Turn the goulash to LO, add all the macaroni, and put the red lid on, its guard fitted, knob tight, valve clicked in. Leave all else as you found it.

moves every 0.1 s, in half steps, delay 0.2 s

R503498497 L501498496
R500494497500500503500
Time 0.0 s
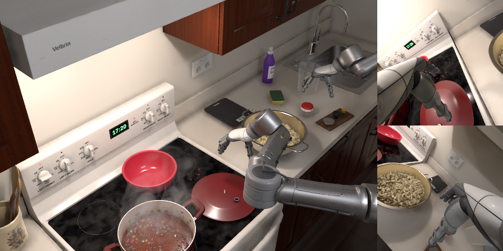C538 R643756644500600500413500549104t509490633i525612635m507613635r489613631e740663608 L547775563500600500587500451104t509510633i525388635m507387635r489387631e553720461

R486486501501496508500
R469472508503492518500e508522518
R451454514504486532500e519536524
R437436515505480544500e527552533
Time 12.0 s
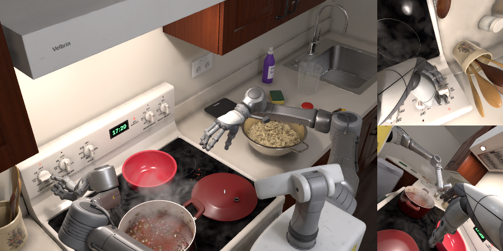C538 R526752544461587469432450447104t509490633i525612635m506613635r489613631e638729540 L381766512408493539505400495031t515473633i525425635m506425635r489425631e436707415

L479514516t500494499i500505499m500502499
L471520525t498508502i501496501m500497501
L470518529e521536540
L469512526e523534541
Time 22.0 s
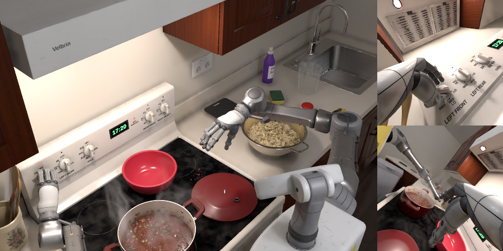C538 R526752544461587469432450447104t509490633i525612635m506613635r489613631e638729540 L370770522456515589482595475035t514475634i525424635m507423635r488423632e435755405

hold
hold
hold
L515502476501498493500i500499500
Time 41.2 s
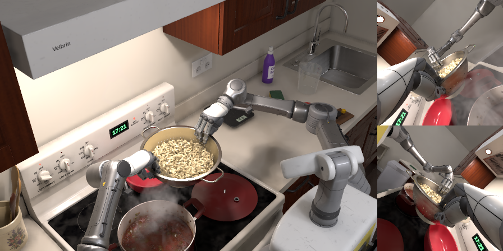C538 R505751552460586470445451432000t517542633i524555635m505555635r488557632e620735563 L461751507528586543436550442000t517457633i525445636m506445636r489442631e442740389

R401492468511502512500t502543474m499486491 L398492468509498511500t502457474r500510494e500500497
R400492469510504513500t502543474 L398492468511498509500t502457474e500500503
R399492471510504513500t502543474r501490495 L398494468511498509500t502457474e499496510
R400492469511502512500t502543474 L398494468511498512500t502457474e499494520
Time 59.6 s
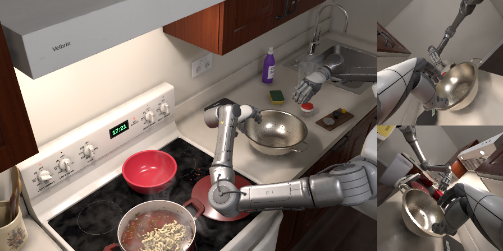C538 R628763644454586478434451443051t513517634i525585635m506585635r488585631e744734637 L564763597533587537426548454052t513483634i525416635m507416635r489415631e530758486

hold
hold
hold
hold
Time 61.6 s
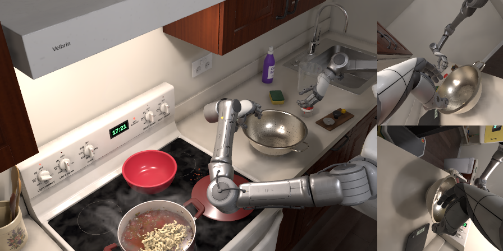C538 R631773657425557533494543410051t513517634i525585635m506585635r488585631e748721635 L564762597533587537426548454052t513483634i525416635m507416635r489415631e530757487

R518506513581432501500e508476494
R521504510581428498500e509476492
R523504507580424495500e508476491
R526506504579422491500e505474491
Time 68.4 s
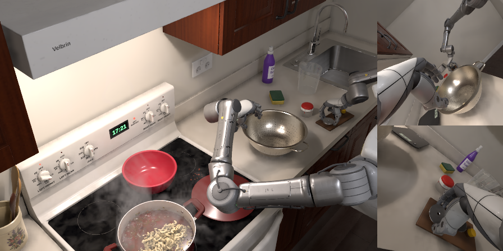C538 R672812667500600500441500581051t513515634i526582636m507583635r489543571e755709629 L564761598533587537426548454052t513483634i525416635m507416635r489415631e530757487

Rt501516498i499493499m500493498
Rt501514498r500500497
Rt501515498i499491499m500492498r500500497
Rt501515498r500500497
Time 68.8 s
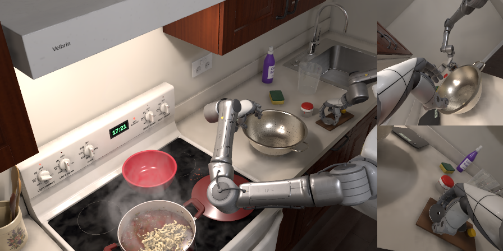C538 R672812667500600500441500581048t513518634i526582635m507582635r489543568e755709629 L564761598533587537426548454052t513483634i525416635m507416635r489415631e530757487

Rt501515498r500500497
Rt501515498r500501497
Rt501515498r500501497
R501486496t501515498r500501497 L497498492500498500500
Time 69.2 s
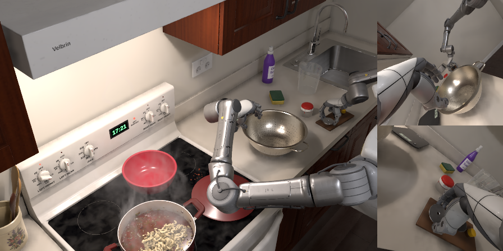C538 R672812667500600500441500581048t513517634i526582636m507581635r489544564e755709629 L564761598533587537426548454052t513483634i525416635m507416635r489415631e530757487

R501460496t501515498 L490496481497498500500
R495434493t501515498r500501498 L483494467496498502500
R489414485t501515498 L476492458496496502500
R475410474500496500500t501515498r499502499 L472490452495496503500
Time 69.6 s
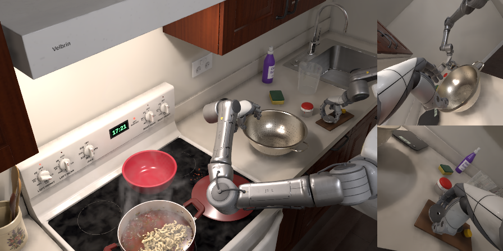C538 R672804667500600500441500581048t513517634i526582636m507581635r489545561e757705627 L562761594532588536426547452052t513483634i525416635m507416635r489415631e529756484

R456418457500492500500t501516498 L468490449495494503500
R442432445500490500500t501516498 L465492446493494505500
R435440441500488500500t501516498 L463492445493496505500
R432444439500488500500t501515498 L466492444492496503500e492476454
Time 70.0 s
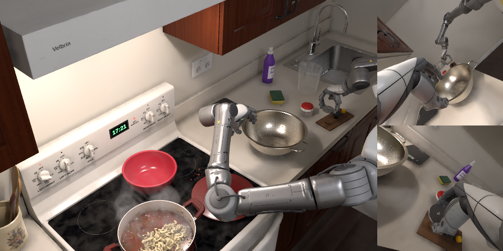C538 R663787659500600500437500578048t513517634i526582636m507581635r488547560e758701625 L555760584528590534427543447052t513483634i525416635m507416635r489415631e527753474

R430448434500488500500t501515498 L467492443492494503500
R430452432500486500500t501515498 L466490444493494505500
R428460430500486500500t501516498 L466492444495496503500
R427468429500486500500t501516498 L464492443492496503500
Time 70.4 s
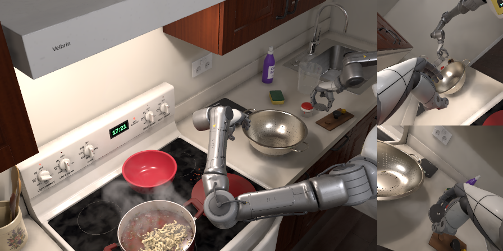C538 R646775643500600501429500570048t513517634i526582636m507581635r488547560e750703631 L546758570523593530428537441052t513483634i525416635m507416635r489415631e525749463

R424476429499486502500t501516498 L463492445492494503500
R424482426499484502500t501515498 L466490444492494503500
R425490425500484500500t501515498e398528542 L468490446493494505500
R423494424500484500500t501516498e389526537 L466492444493494505500
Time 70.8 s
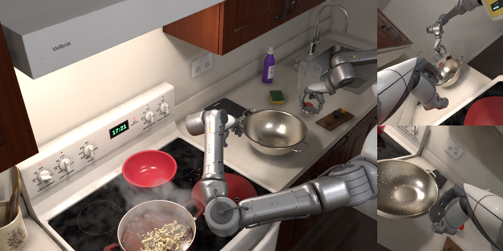C538 R631770630500600500423500563048t513517634i526582636m507581635r488547560e734710641 L539757560520594526430532437052t513483634i525416635m507416635r489415631e525745452

R423496424500482500500t501516498e386524529 L466492444492496503500
R425498425500482500500t501516498 L466490444492496503500e504476464
R424500426499484502500t501515498 L466492444493494505500e506472463
R425498428499484502500t501515498 L468490446493494505500
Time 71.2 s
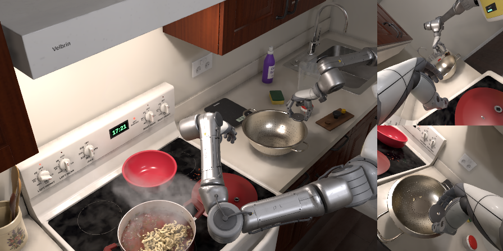C538 R611770612500600500414500551048t513517634i526582636m507581635r488547560e709715647 L530755546516596521432526432052t513483634i525416635m507416635r489415631e526740443

R426498426500484500500t502516498 L469490444492494503500
R426498426500484500500t502516498 L469492444492494503500
R426498426499484502500t502516498 L468492446493496505500
R426498426500484503500t502516498 L468490449493496505500
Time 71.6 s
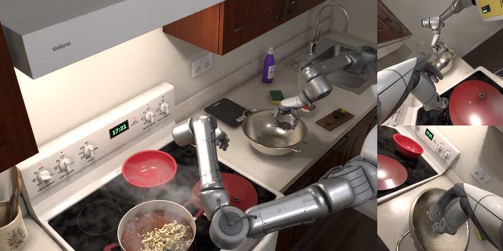C538 R596770598501600500409501542048t513517634i526582636m507581635r488547560e683719647 L523754535512598517434521428052t513483634i525416635m507416635r489415631e529734434

R426500426500484503500t502515498 L469490447492494503500
R428502427499484502500t502515498 L469490447492494503500
R427504429499484502500t502516498 L469490447493494505500
R427508429500484503500t502516498 L469490447493494505500e510474482
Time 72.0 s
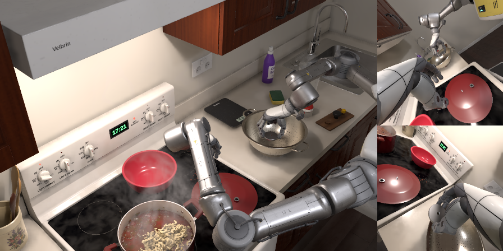C538 R577770579501600500404501529048t513517634i526582636m507581635r488547560e661721640 L514752522509599512437515424052t513483634i525416635m507416635r489415631e531729427

R428516430500486503500t502516498 L469490447490494505500
R427522432500488503500t502516498 L469492447490494505500
R428528433499488502500t502515498e428530446 L469492447493494505500
R428532436499488502500e433534443 L471490448493496505500
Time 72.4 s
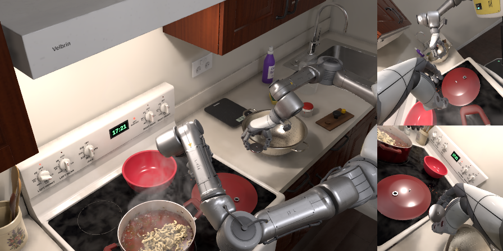C538 R560775564501600500402501519048t513517634i526582636m507581635r488547560e642723629 L506750510505600507440508420052t513483634i525416635m507416635r489415631e534724421

R430538437500488503500e439532442 L471490451493496505500
R433540440499490504500e443532438 L474492457493496505500
R436540445499492504500e448534437 L479492460495496503500
R445534453500492503500 L483492467495496503500
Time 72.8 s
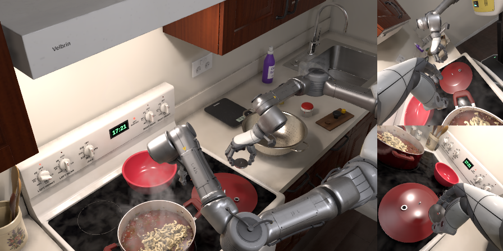C538 R544783550501600500401501511048t513517634i526582636m507581635r488547560e628729616 L498749499502600503442503418052t513483634i525416635m507416635r489415631e536720417

R458528464499494502500 L488494474496496502500
R473518477 L492494482496498502500
R489508491500498503500 L499496492
hold
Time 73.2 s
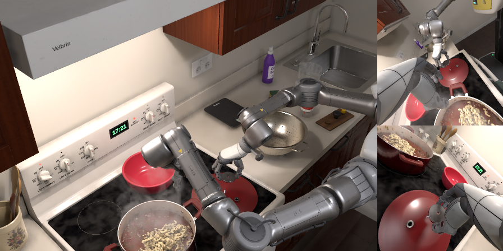C538 R535789542501600500400501507048t513517634i526582636m507581635r488547560e620733606 L495748494500600500444500417052t513483634i525416635m507416635r489415631e537718416

hold
hold
L503498500
hold
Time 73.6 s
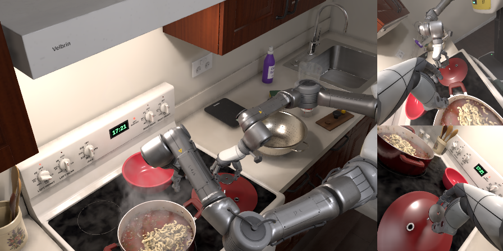C538 R535789542500600501400500506048t513517634i526582636m507581635r488547560e620733606 L495748494500600500444500417052t513483634i525416635m507416635r489415631e537718416

hold
hold
R506498502 L506496502
R506498505 L507496504
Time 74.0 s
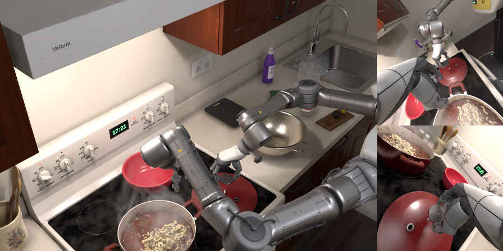C538 R535789542500600500400500506048t513517634i526582636m507581635r488547560e620733606 L495748494500600500444500417052t513483634i525416635m507416635r489415631e537718416

hold
hold
R504498498
hold
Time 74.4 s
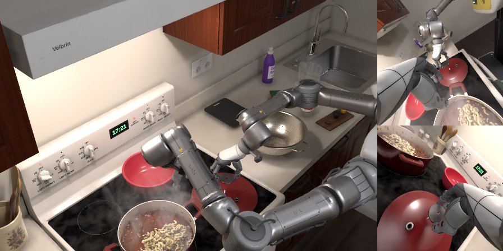C538 R536789543500600500400500507048t513517634i526582636m507581635r488547560e620733606 L496748495500600500444500417052t513483634i525416635m507416635r489415631e537718416

R503504500
R500520500
R497532500
R496534499
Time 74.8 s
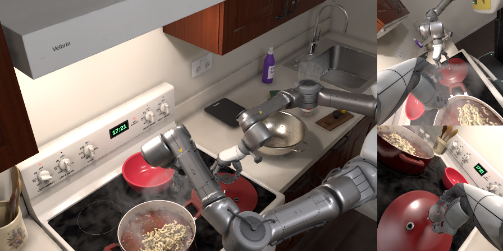C538 R535791543500600500400500506048t513517634i526582636m507581635r488547560e620735606 L496748495500600500444500417052t513483634i525416635m507416635r489415631e537718416

R497532500
R502530501
R503522500
R503510500
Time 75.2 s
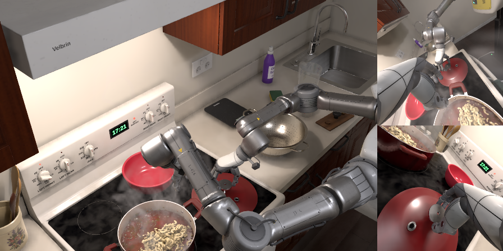C538 R534799543500600500400500506048t513517634i526582636m507581635r488547560e620739605 L495748495500600500444500417052t513483634i525416635m507416635r489415631e537718416

hold
hold
R503504500
R503510500
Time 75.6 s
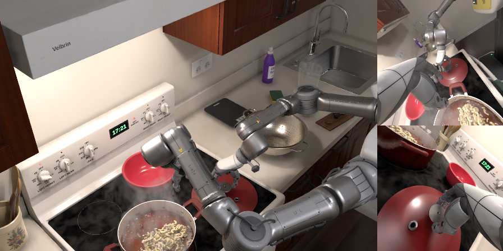C538 R534801543500600500400500506048t513517634i526582636m507581635r488547560e620740604 L496748495500600500444500417052t513483634i525416635m507416635r489415631e537718416

R504514501
R506514500
R504514498
R503512500e501516496
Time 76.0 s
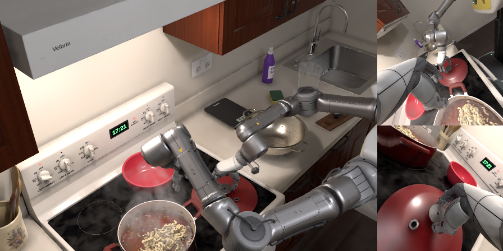C538 R534804543500600500400500507048t513517634i526582636m507581635r488547560e620741604 L496748495500600500444500417052t513483634i525416635m507416635r489415631e537718416

R503506500e501516496
Rt502516497m500494499e500506497
hold
hold
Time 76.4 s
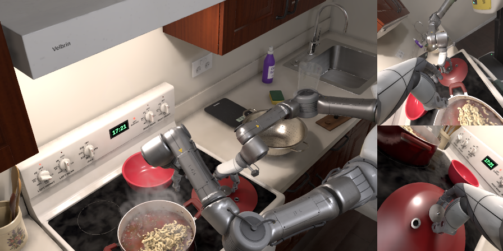C538 R534806543500600500400500506048t513518634i526582636m507582635r488547560e621743604 L496748495500600500444500417052t513483634i525416635m507416635r489415631e537718416

Rt501508499i499495499m500496499
Rt500499500i500499500m500499500
Ri500501500m500501500
hold
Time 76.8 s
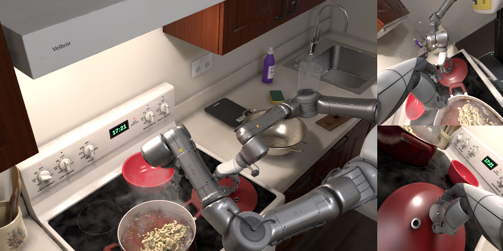C538 R534806543500600500400500506049t513516634i526582636m507582635r488547560e621743604 L496748495500600500444500417052t513483634i525416635m507416635r489415631e537718416

Rt500500501i500501500m500501500
Rt500499500i500501500m500501500
Rt499496500i500505500m500505500
Ri500506500m500506500r500498505
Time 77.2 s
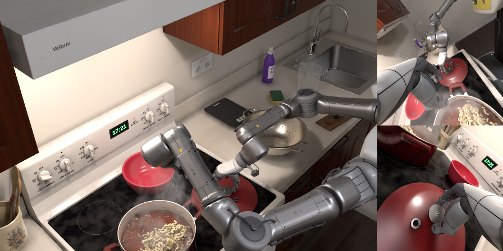C538 R534806543500600500400500506053t513515634i526584636m507584636r488547560e621743604 L496748495500600500444500417052t513483634i525416635m507416635r489415631e537718416

Rr500499505
Rt500499500r500499506
Rr501499505
Rr501499505
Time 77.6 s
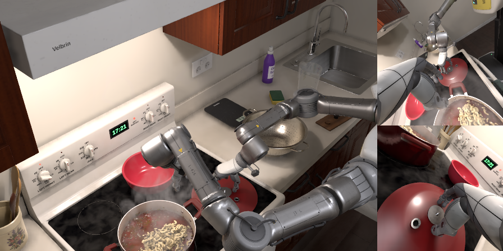C538 R534806543500600500400500506061t512512634i526589636m507589636r488546565e621743604 L496748495500600500444500417052t513483634i525416635m507416635r489415631e537718416

Rr500498504
Rr500499502
hold
R503484500
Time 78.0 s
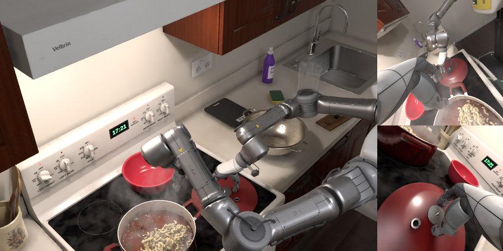C538 R534806543500600500400500506061t512511634i526589636m507589636r489543571e621743604 L496748495500600500444500417052t513483634i525416635m507416635r489415631e537718416

R503456500
R509430505500502500500
R522414514
R539416531500504500500e521458540
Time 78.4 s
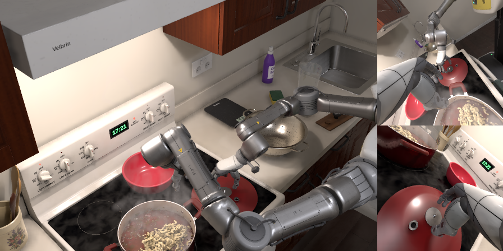C538 R535798543500600500400500507062t512511634i526589636m507589636r489543571e620738605 L495748495500600500444500417052t513483634i525416635m507416635r489415631e537718416

R560434549500508500500e537472553
R574452561498510499500
R579462565498510499500
R581466565500510497500
